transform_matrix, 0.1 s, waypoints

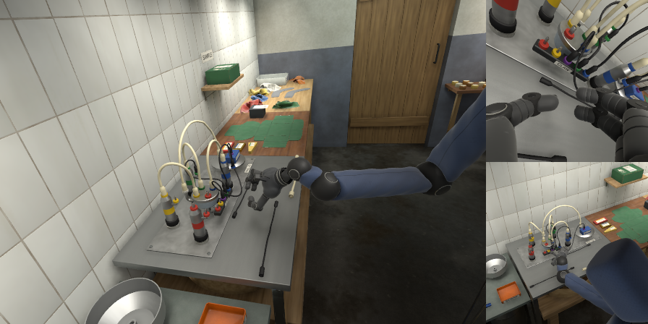R 801 -566 106, 58 -55 -60, -20 -81 55, 23, tips 0 -24 159, 15 22 160, -15 22 160. Base. Camera 883 288 701, -8 -88 -47, -98 15 -12
matrix: 0.790 -0.201 0.579 0.801 0.197 -0.812 -0.550 -0.566 0.580 0.548 -0.602 0.106; gripper: 0.023; thumb: 0.000 -0.024 0.159; index: 0.015 0.022 0.160; middle: -0.015 0.022 0.160
base: 0.000 0.000 0.000

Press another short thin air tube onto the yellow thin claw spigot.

matrix: 0.848 0.308 0.431 0.752 0.475 -0.802 -0.362 -0.574 0.234 0.511 -0.827 0.085; gripper: 0.024; index: 0.015 0.023 0.160
base: 0.000 0.000 -0.001
